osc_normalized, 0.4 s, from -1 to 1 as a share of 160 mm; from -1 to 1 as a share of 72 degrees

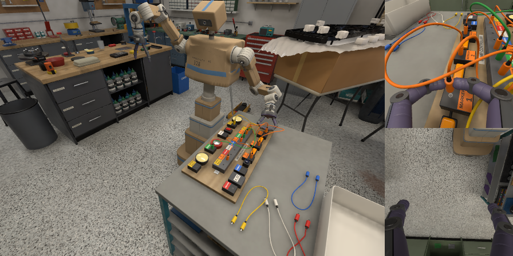R 430 -290 1221, 2 0 -100, 0 100 0, 126, tips 0 -74 146, 0 74 147. L 276 589 912, 83 26 -48, 29 -96 -2, 8, tips 0 13 130, 0 -11 130. Base. Camera 1208 718 1551, -64 -48 -60, -60 80 0

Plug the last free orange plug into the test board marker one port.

[0.000, 0.000, 0.000, 0.000, 0.000, 0.000, -1.00, 0.000, 0.000, 0.000, 0.000, 0.000, 0.000, -0.012, -0.002, -0.060, 0.001, -0.002, 0.000, 1.00, 0.000, 0.000, 0.000, 0.000, 0.000, 0.000, 0.000, 0.000, 0.000]
